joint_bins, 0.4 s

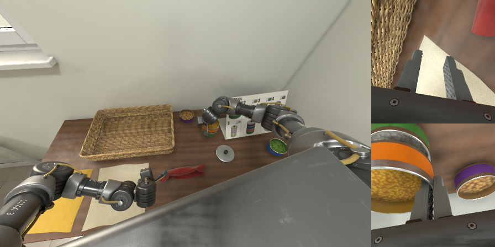R joints 47 39 -67 91 -61 -51 -50, 564 -300 120, 41 -9 -91, 21 98 0, 4. L joints 52 19 -128 115 20 -92 17, 367 99 95, 61 2 -79, -79 -1 -62, 30. Torso joints 928. Base. Camera 121 -24 815, 56 -19 -81, -32 -95 0

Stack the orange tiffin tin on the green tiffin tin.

129 127 128 123 131 130 123 0 128 128 129 128 128 128 127 71 128 128 128 128
